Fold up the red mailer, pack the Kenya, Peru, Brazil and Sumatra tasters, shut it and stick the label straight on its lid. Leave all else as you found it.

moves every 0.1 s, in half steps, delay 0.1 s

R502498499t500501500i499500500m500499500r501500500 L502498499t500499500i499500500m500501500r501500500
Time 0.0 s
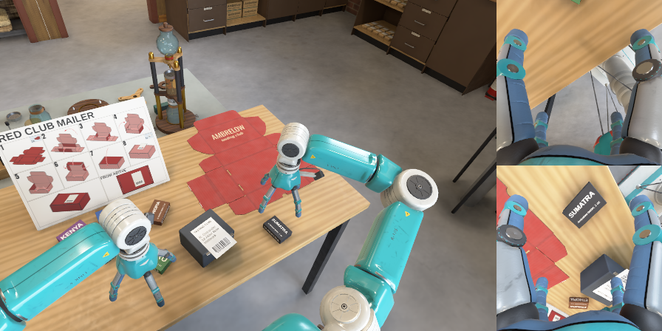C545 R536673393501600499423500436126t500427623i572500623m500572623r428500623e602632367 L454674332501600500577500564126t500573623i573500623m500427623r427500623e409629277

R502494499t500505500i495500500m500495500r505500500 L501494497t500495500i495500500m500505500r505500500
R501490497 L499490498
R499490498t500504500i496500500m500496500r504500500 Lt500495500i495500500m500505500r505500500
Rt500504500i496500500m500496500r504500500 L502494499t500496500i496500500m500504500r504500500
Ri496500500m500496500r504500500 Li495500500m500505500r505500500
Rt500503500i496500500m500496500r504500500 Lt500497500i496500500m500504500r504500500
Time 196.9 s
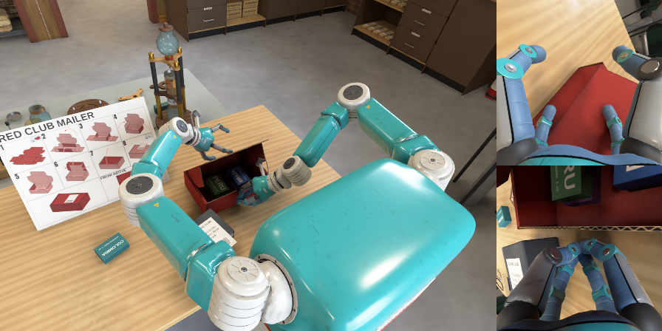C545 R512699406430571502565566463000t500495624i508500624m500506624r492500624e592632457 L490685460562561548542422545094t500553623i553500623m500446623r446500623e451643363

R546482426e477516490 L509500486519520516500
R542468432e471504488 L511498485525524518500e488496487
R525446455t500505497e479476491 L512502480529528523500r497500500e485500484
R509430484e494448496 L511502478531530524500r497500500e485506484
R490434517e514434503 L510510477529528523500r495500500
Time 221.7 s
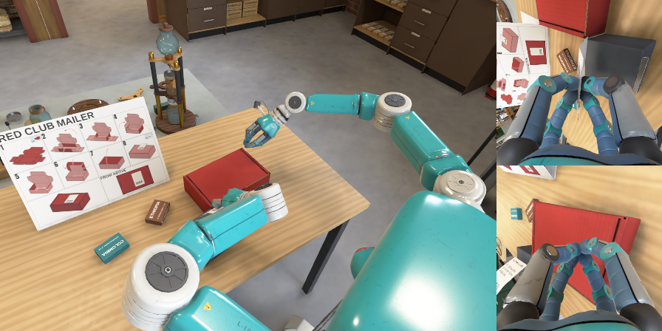C545 R513679455432569477573567487000t500494623i509500623m500505624r491500623e617630445 L495668386453573549587548510004t500508621i508500621m500491621r495500622e478610303

R492502497 L498496602506504504500t500494496i492500495m497509495r515500490
R491504499 L500498603507506506500t500493496i491500495m497510494
R491504499 L502500603507506506500m497510494
R491502499 L514504600509504505500m496510494
R491500499 L529510598509504505500m496509494
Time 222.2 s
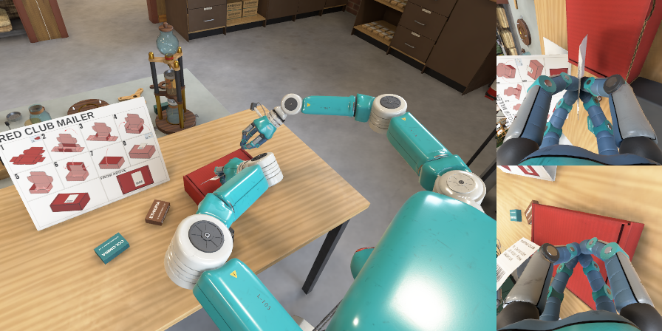C545 R510681455432569477573567487000t500494623i509500623m500505624r491500623e615631444 L496669414452569555585551510003t500508621i508500620m500491620r495500622e492617321

R492502497 L543518591507506506500m496509494
R492502497 L554524582507506506500m496509494r516500489
R496500500 L545518553506504504500i492500496m496509495
R498498501 L521504520m496509495
L503496501t500496498i496500498m495506497r512500492
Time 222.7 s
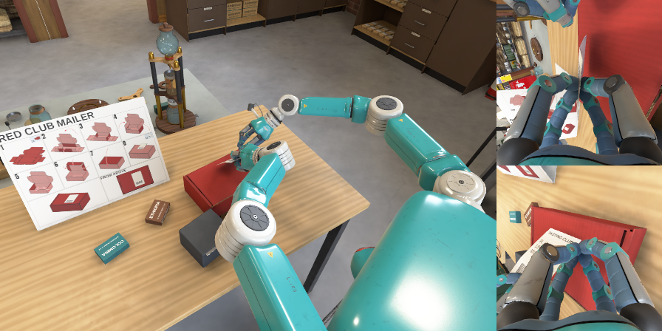C545 R508682455432569477573567487000t500494623i509500623m500505624r491500623e612632444 L506674432452564559584554509003t500508621i508500621m500491620r495500622e508625333

Lt500497499i497500499m495505498r511500493
Lm495505498
Ri494500497 L497500503t500497498m495505497
L490502508m495505497
L492506507m495505497
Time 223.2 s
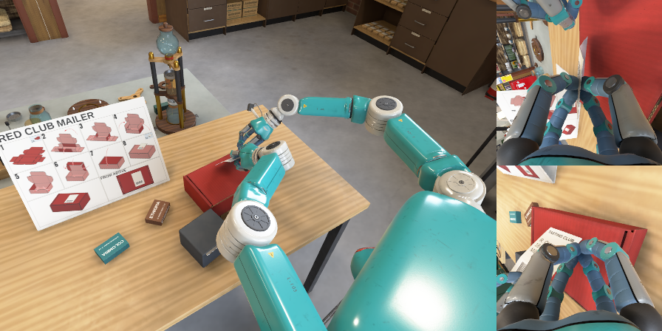C545 R508682455432569477573567487000t500494623i509500623m500505624r491500623e612632443 L504674433452564560584554509004t500508621i508500621m500491620r495500622e509626333

L497510503m495505498
L503516497m494505498e497518499
R501496497 L507522491m494505497
R483502485 L511526485m494505497
R461510466 L512530482m494505497
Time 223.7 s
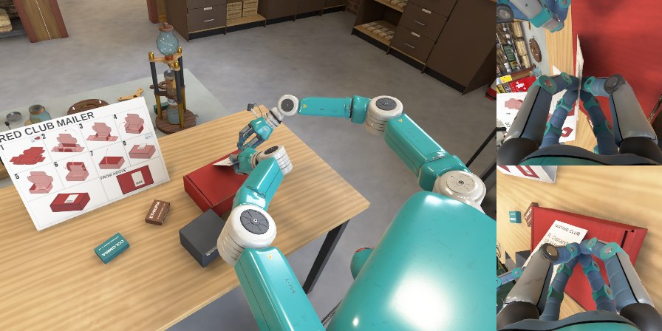C545 R506682454432569477573567487000t500494623i509500623m500505624r491500623e611633443 L505680432452564560584554509004t500508621i508500621m500491620r495500622e508630333

R447520454 L512534482m494505497
R448524452500500500500 L513534484m494505497
R467530466 L511524489m494505497
R488536486 Li497500498m497504498
R499528498 L503498497t500499499i499500499m498502499r505500497
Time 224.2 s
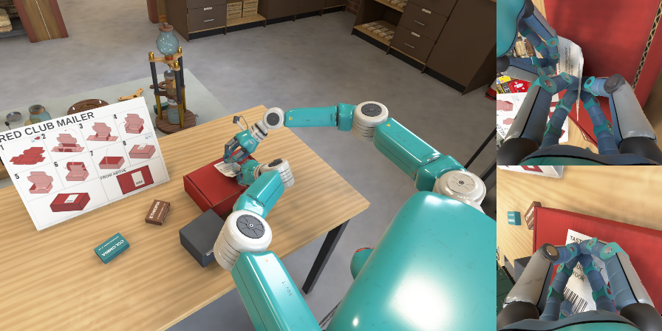C545 R496690444432570477573567487000t500494623i509500623m500505624r491500623e601637440 L507688429452564560584554509004t500508621i508500621m500491620r495500622e507633333

Lt500501500i501500500m500499500r499500500
Lt500502500i502500500m500498500r498500500
R502506499i495500498 Lt500503500i503500500m500497500r497500500
Lt500505500i504500500m500496500r496500500
Lt500507501i507500501m500493501r488500500
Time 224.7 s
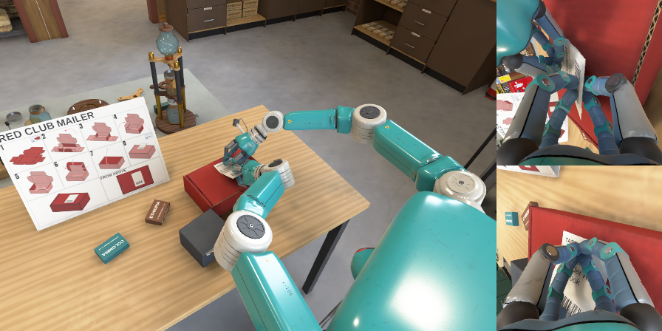C545 R496691444431569477573568487000t500494623i509500623m500504623r491500623e601638439 L507688429452564560584554509008t500510620i511500621m500488620r494500622e507633333

Lt500508502i507500502m500494502r485500501
Lt500505502r485500500
Rm500495497 Lt500503501r488500500
Lt500502501i502500501m500498501r492500500
hold
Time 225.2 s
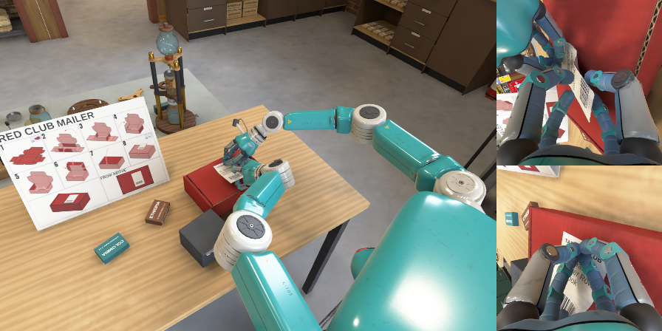C545 R496691444431569477573568487000t500494623i509500623m500504623r491500623e601638439 L508688429452564560584554509022t500518623i518500623m500483622r477500622e507633333

Rt500504498 Lr496500501
Ri496500498 Lt500497499i495500498m500504499r502500499
Rr505500498 Lt500493497i490500495m500509496r509500497
L510494487t500496498i493500497m500506498r506500498
L525490471i498500499m500502499r504500499
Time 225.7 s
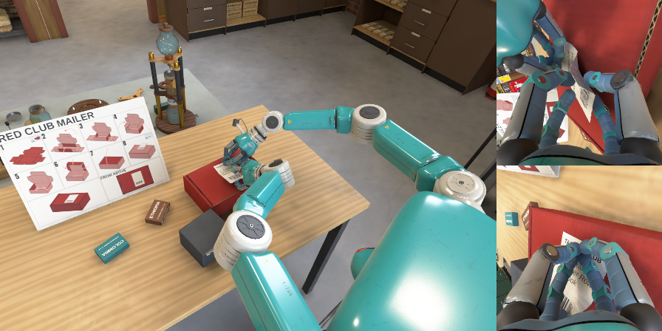C545 R496691444432569477573568487000t500494623i509500623m500504623r491500624e601638439 L508687428452564560584554509014t500515622i511500620m500488620r480500622e507632332

Ri496500498m500496497 L536486460t500499500i501500501r501500500
Rt500503498 L534484456t500499500
L517468450497500497500
L490448442491502495500t500504502i507500503m500494503r500500502
Rr505500497 L484456455491502495500i507500502
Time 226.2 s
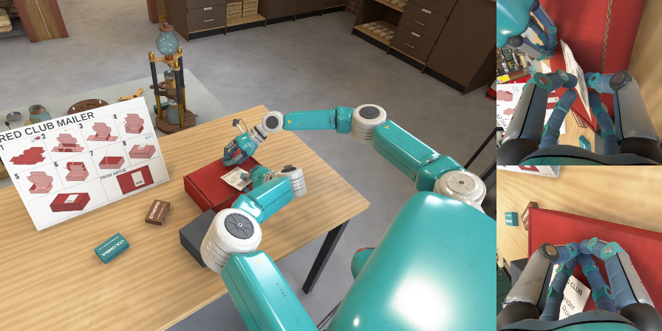C545 R496691444432569477573568487000t500494623i509500623m500504623r491500624e601638439 L513680415454566559585553507015t500515622i513500621m500486621r481500622e498624327

Re506518500 L493480481i506500502m500495502r501500502
Re508530499
Ri496500498e506532498 Lt500501500
R504498500t500503498i497500498m500497498e504530499 L495494493
R504474500t500495500i505500500m500505500r497500500e507508501 L473484465497502497500
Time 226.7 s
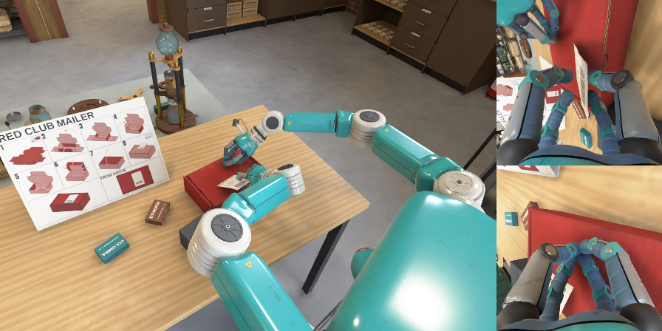C545 R496691444432569477573567487000t500494622i509500623m500504623r491500623e602644439 L512678412455568557585552506024t500519623i519500623m500481623r481500624e495622325

R502454499498506501500t500482501i517500501m500519501r484500501 L451472438491504493500
R499458496494526500500t500477501i524500501m500525501r477500501 L442466426490504491500
R499484496490546497500t500478500m500524500r480500500 L442468426491502493500
R499494496488552498500t500488500i512500500m500515500 L445472432489502494500
R496496495487552501500i504500499r495500499 L445474434489504494500r500500499
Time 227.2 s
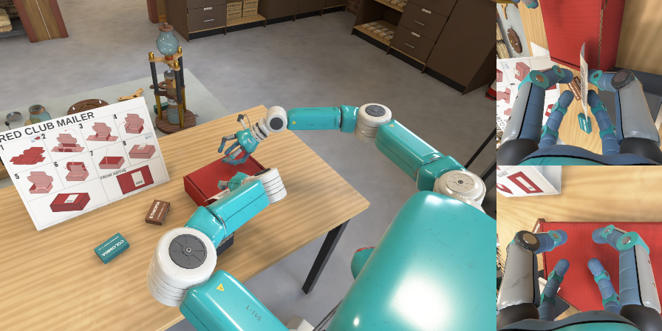C545 R495685445429570493567565463046t500469623i532500624m500529623r470500624e605635441 L497670394461576553589546499024t500519623i519500623m500481623r482500624e480614306

R496496495487552499500t500499500m500502500r499500500e490472497 L447474433491504493500
R499496496487552499500t500501500i499500500e488494496 L448472435491502493500
R497496497487554499500i499500500r501500500 L462480455493502494500
R495496498487556499500 L486490482
R496496500487558499500t500501500i499500500m500499500
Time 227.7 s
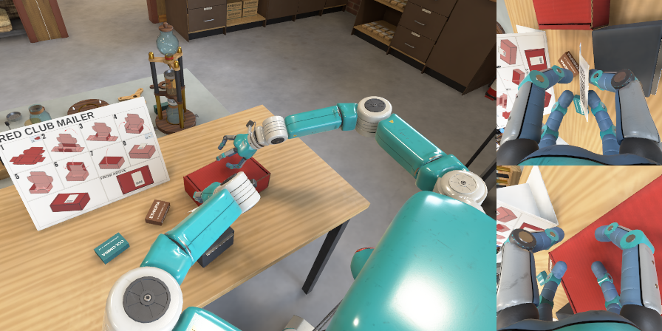C545 R494685445433571521539558428048t500469623i532500624m500531623r469500624e601632440 L486666380467581549591541493024t500519623i519500623m500481623r482500623e472610290

R496496500487558499500
R495494498487558499500i499500500 Lr499500500
R495496498486556497500i499500500r501500500
R495496498486556497500
R496496500487558499500e445496466
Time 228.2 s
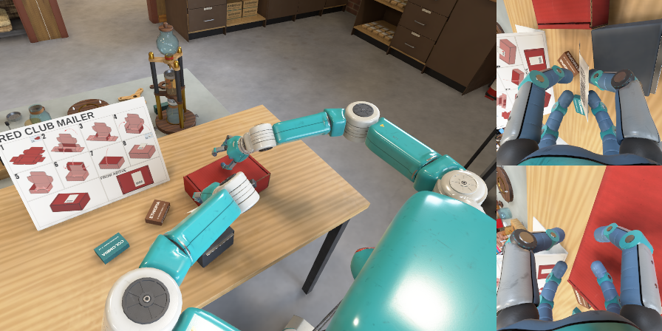C545 R493685445453577543496547412047t500470623i530500624m500530623r470500623e590633433 L486666380467581549591541493024t500519623i519500623m500481623r481500623e472610291

R497512499491540499500
R499530498
R502530499
R502510499500500500500 Lr500500501
R507490491
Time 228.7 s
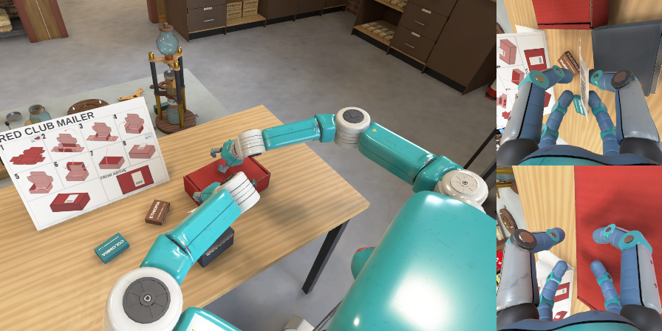C545 R493689445461578548480544412046t500470623i528500623m500529623r470500623e585635430 L486666380467581549591541494024t500519623i519500623m500481623r481500623e472610291

R516468481
R523464471i501500500 Lr501500500
R527484465
R521512472
R512532487 Lr501500499
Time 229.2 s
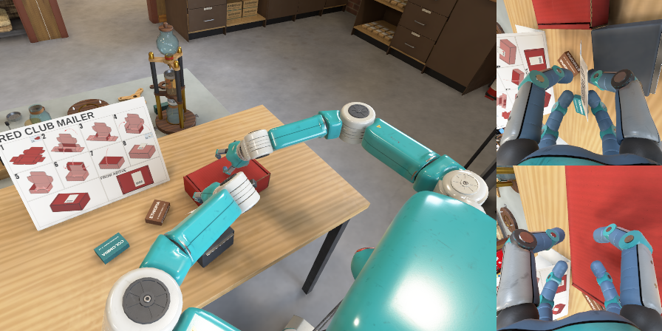C545 R498686439461579548480544412046t500470623i530500623m500530623r470500623e588633432 L486666380467581549591541494024t500519623i519500623m500481623r481500624e472610291

R505528496
R501510497
R507486491
R516466481
R523464471
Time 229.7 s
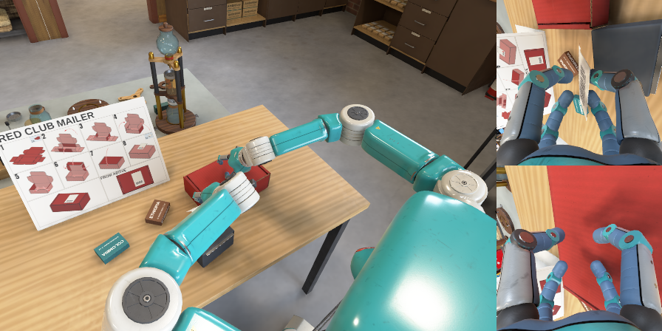C545 R500686436461579548480544412046t500470623i529500623m500529623r470500623e589633433 L486666381467581549591541493024t500519623i519500623m500481623r482500623e472610291

R527484465e512488508
R522512474e506500504
R510532487 Lr499500500
R504528494
hold
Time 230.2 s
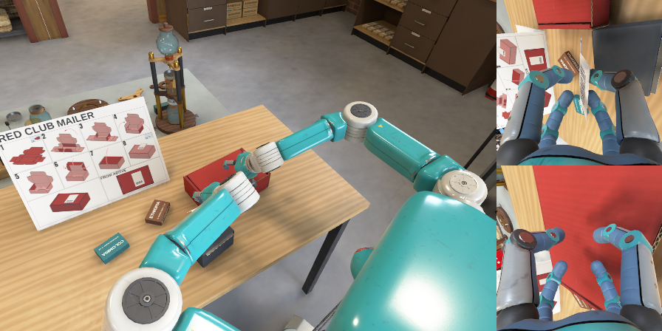C545 R504689431461579548480544412046t500470623i529500623m500529623r470500623e591634434 L486666380467581549591541494024t500519623i519500623m500481623r482500623e472610291

R503474497
R506436493
R520414496 Lr500500501
R541416501
R565438506e558460526 Le500498500
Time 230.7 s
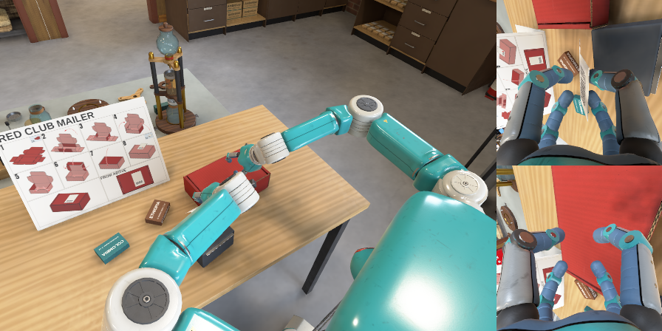C545 R509674431461579548480544412046t500470623i530500623m500530623r470500623e595626436 L486666380467581549591541494024t500519623i519500623m500481623r481500624e472610291

R585466509e572470529
R597480511e585480530
R601484509e590486526
R601482509e592484519 Lr500500499
R596482509e593478512
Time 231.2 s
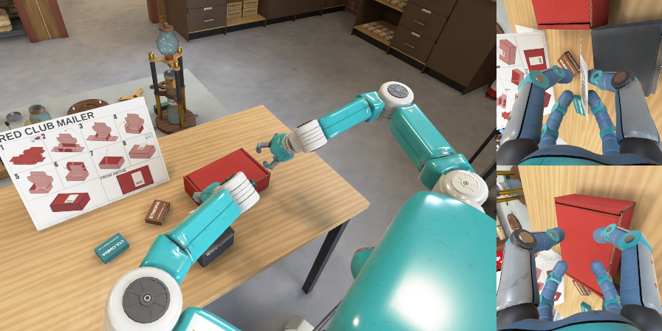C545 R535668434461579548480544412046t500470623i530500623m500530623r470500623e618619444 L486666380467581549591541493024t500519623i519500623m500481623r481500624e472610291

R567488506e568488507
R529494501e527498502
R504496500500500500500e504500500
hold
hold
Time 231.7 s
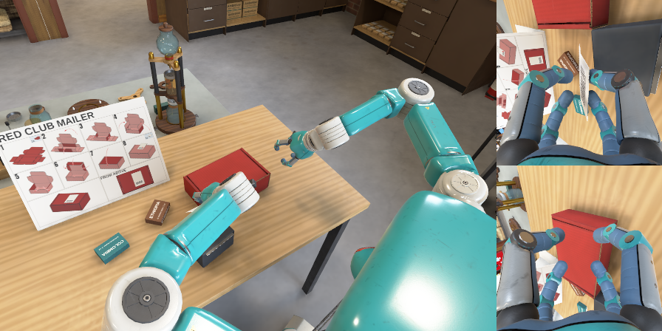C545 R543667435461579548480544412046t500470623i530500623m500530623r470500623e627618445 L486666380467581549591541494024t500519623i519500623m500481623r481500623e472610291

hold
hold
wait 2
R501498497 Lt500495500i495500500m500505500r504500500
hold
Lt500495500i495500500m500505500r504500500
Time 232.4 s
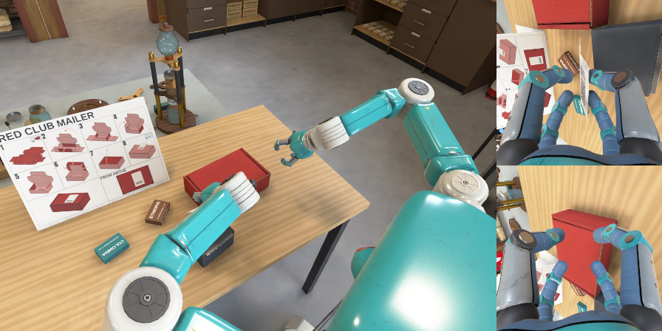C545 R543667435461579548480544412046t500470623i530500623m500530623r470500623e627618445 L486666380467581549591541494021t500517623i517500623m500483623r482500623e472610291

Lt500494500i494500500m500506500r505500500
Lt500495500i494500500m500505500r505500500
Lt500495500i494500500m500506500r505500500
Lt500494500i494500500m500506500r505500500
Lt500494500i494500500m500506500r505500500
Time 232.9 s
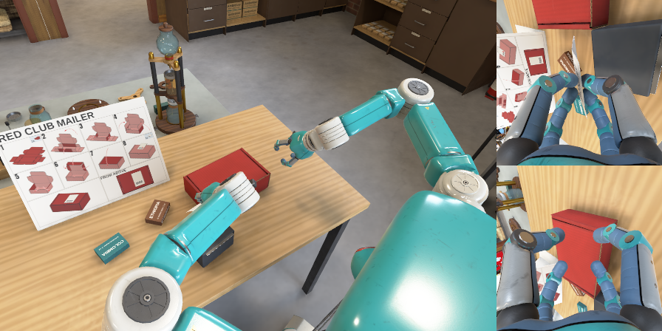C545 R543667435461579548480544412046t500470623i530500623m500530623r470500623e627618445 L486666380467581549591541494006t500509624i510500624m500490624r489500623e472610291

Lt500494499i498500499m500506499r500500499
Lt500496497i493500496m500505497r506500497
Lt500492494i488500492m500510493r511500493
hold
R497498503503492501500t500505500i495500500m500495500r506500500 Li489500494m500508495r510500495
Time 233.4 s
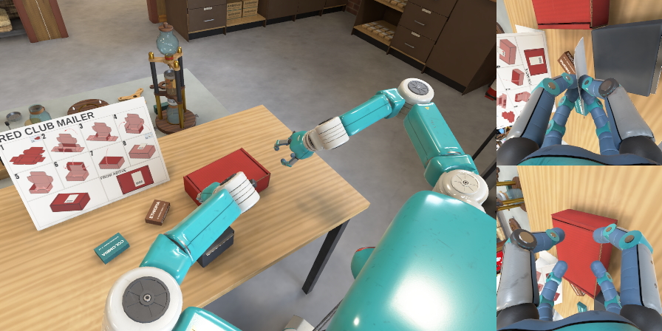C545 R543667435461579548480544412046t500470623i530500623m500530623r470500623e627618445 L486666380467581549591541494001t500508624i508500624m500494623r489500623e472610291

R484504513507474501500 Lt500493496i490500495
R472510522510458503500t500505500m500495500r506500500
R467512526512450502500t500505500i495500500m500495500r506500500 Lr508500496
R467512526512450502500t500505500i495500500m500495500r506500500 L506498509501498502500i490500494
R468512523512450502500t500505500i495500500m500495500r506500500e517504500 L514504535503498503500i489500494m500509495
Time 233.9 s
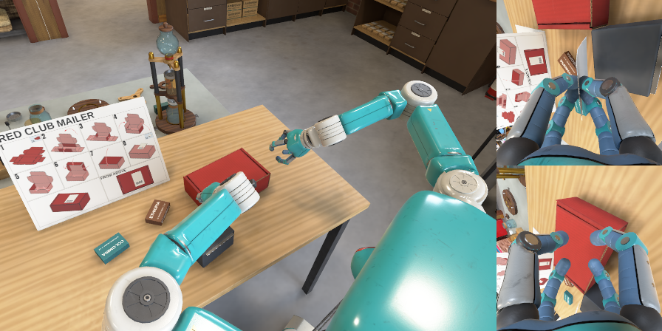C545 R536670440446575538508550414034t500476623i524500623m500524623r477500624e633621445 L486666381466581549591541494000t500507623i507500623m500494623r491500622e473610292

R469512525512450502500t500505500i495500500m500495500r506500500 L523508558507498506500
R467512526512450502500t500505500i495500500m500495500r506500500 L527508567507498506500
R467514524512450502500t500505500i495500500m500495500r506500500 L527506567507498506500
R468514523512450502500t500505500i495500500m500495500r506500499 L526508565509498505500
R468512523512452502500t500505500i495500500m500495500r506500499 L525508563509498507500
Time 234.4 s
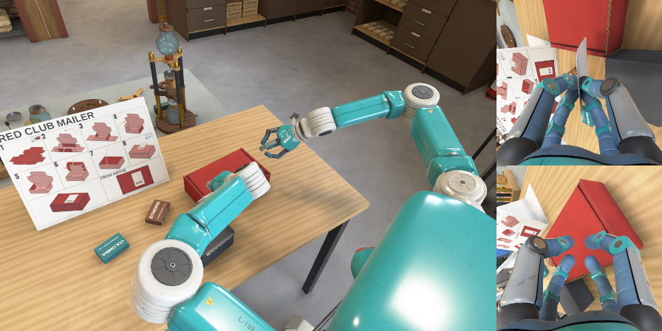C545 R526674446432571516545558432020t500484623i517500623m500517623r485500624e634622446 L492668397462576552589546498000t500507623i507500623m500494623r491500622e481614308

R469510525512454504500t500505500i495500500m500495500r506500500 L525508561507498506500
R469510525514454503500t500505500i495500500m500494500r505500500 L525506561507498506500
R467512526513452501500t500505500i494500500m500494500r505500500e464548501 L525506563509498505500
R467512526513450501500t500505500i494500500m500494500r506500500e459560499 L525506563509498505500
R467514526513450501500t500505500i494500500m500494500r506500500e444560494 L526508565507496506500
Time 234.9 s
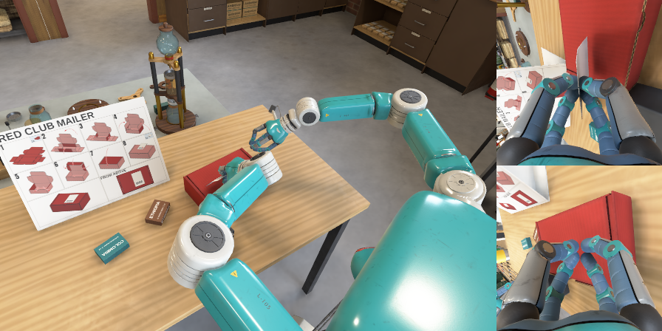C545 R517678453429570491567565464006t500491623i510500624m500510624r492500624e625632446 L498671415457571556586550503000t500507623i507500623m500494623r491500622e493619322

R470512521512456502500t500506499i494500499m500493499r505500499 L528508564507498508500
R483504511507472501500t500504498i495500497m500494497r506500497 L528506564509498507500
Rt500506497i492500496m500491495r510500495 L523506558509498505500
Rt500506497i492500496 L515500533t500493496i488500493m500510494r508500496
L506498509t500492496
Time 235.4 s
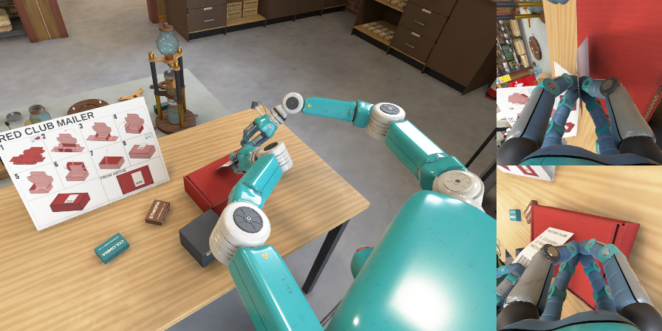C545 R511680456432569477573567487001t500493624i507500624m500507624r494500625e616638444 L505674432452565559583554509000t500507623i507500623m500494623r491500622e508626333

R499498498
Rt500506497
L502496499500502500500
Rr508500495 L499496503499508503500t500494497i490500494m500509495r506500497
L496498506497514503500
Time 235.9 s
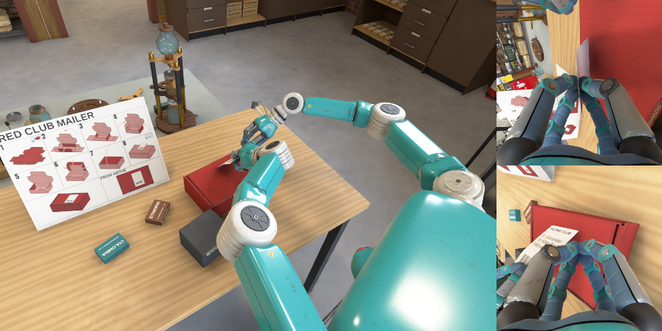C545 R511680456432570477573567487001t500493624i507500624m500507624r494500625e616638444 L505674433452564560583555508000t500507623i507500623m500494623r491500622e508626333

L495504504
Rt500505497 L498506501498504501500
Rr508500496 L504510499
R498498494m500493496 L507514495
R478502483t500505497 L508518488m501510494
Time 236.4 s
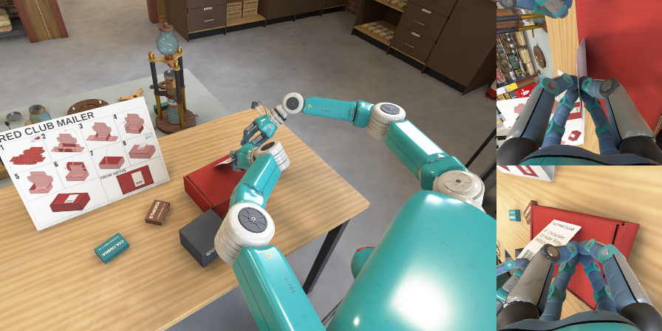C545 R511680456432570477573567487001t500493624i507500624m500507624r494500624e616638444 L504676434455565561583556501000t500507623i507500623m500494623r491500622e508627333

R458506470 L511522485
R450510462 L512526482
R452512461 L512528482
R456512460r507500496 L513532484
R461512462t500504497 L512532487t501494497m501510494r505500498
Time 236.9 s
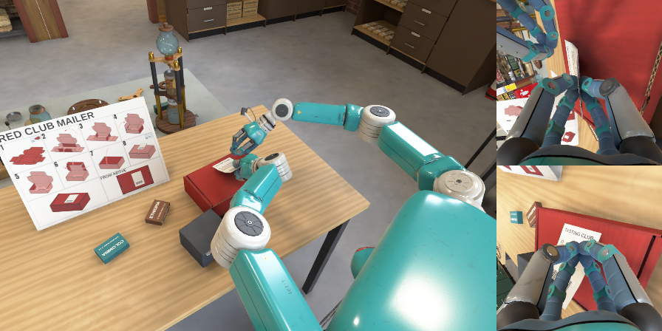C545 R500683447432570477573567487001t500493624i507500624m500507624r494500624e605640441 L507684430455565562583556502000t500507623i507500623m500494623r491500622e506630332

R478506478 L508518493
Lm501511493
hold
R501496497
R498500501i494500496m500494496 Lt501492495i487500492m501514491r508500496
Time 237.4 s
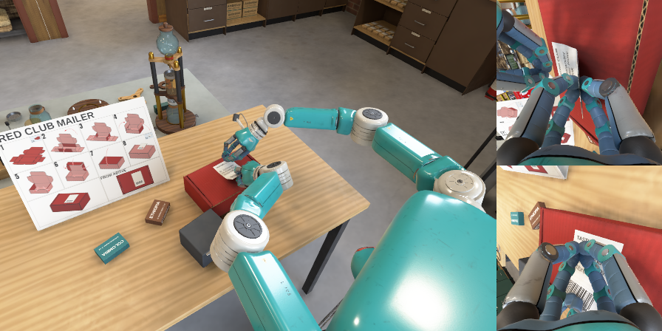C545 R496685443432570477573567487002t500492623i507500624m500507624r494500624e603641440 L508688429455565561583556502000t500507623i507500623m500494622r491500623e506632332

R491510506 Lt501487492i480500487m501521485r516500491
R487520512 Lt501485490i477500484m501524482r519500488
R490522508i494500497 Lt501485490m501524482
R497518503 Lt501485490i477500483m501524482
R500516500r506500497 Lt501485490i476500483m501524481
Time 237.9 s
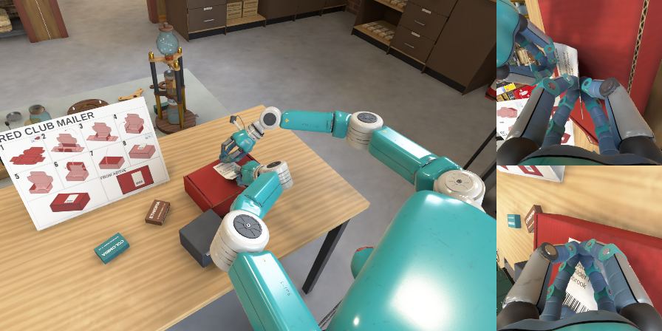C545 R493690445432570477573567487002t500493623i507500623m500508623r494500624e599644437 L508688429455565561583556502000t500506623i507500623m500495622r492500622e506632332

R502514499 Lt501485490m501524481
R502512499 Lt501485490i477500483m501523481r517500489
R502508499500500500500t500504497 Lt501483488i474500480m501526478r520500486
R503490497m500496498 Lt501481486i472500477m501528475r523500483
R506476493r506500496 Lt501480485i470500474m501530472r525500481
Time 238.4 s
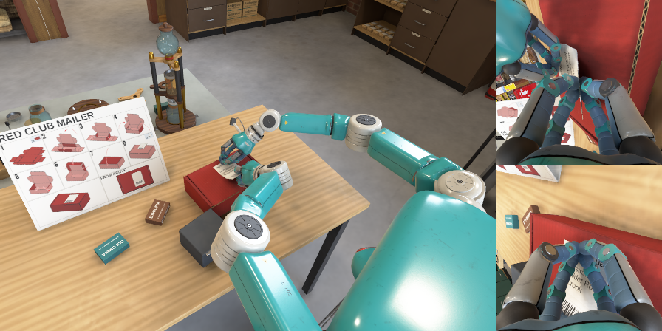C545 R493691445432569477573567487000t500493623i507500624m500506623r493500624e599644438 L508688429455565562583556502000t500506623i506500623m500495622r493500622e506632332

R514476481i494500497m500496497 Lt501483488i473500479m501527477r521500486
R519490473 Lt501486491i477500484m502523482r516500490
R514506481 Lt501486491m502523482
R508516493 Lt501486491m502524481
R503518497 Lt501486491m502524481
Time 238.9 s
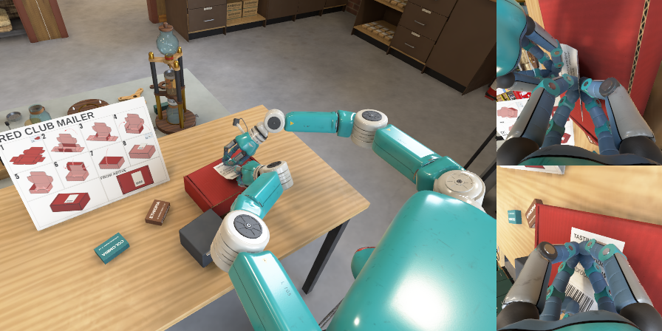C545 R496689441432570477573567487001t500493622i507500623m500507622r493500624e604643440 L508688429455565562583556502000t500506622i506500623m500495622r493500622e506632332

R501514497t500501500i497500500m500500501r500500501 Lt501486491m502524481
R503512497m500501501r500500501 Lt501486491m502524481
Rt500501500r501500500 Lt501490494i483500490m502518488r512500494
Ri497500499m500501501 Lt500497498i495500497m500506497r504500498
Lt500501500i501500500m500499500r499500500
